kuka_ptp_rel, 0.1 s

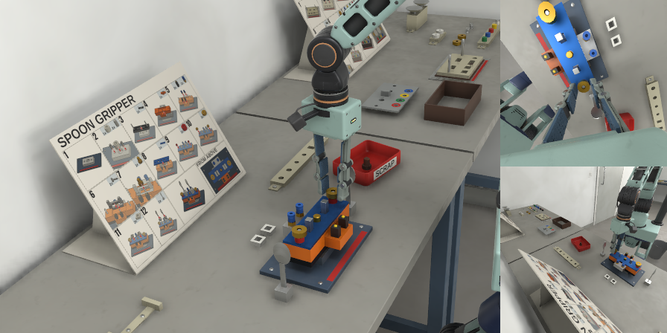R joints -7 11 -9 124 2 45 107, 404 -9 110, 0 0 -100, 93 -35 0, 32. Torso joints 294. Base. Camera 122 1139 814, 32 -82 -48, -94 -32 -8

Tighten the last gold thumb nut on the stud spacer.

PTP_REL {A1 1.31, A2 -0.05, A3 1.42, A4 0.03, A5 -0.41, A6 -0.05, A7 -10.84}
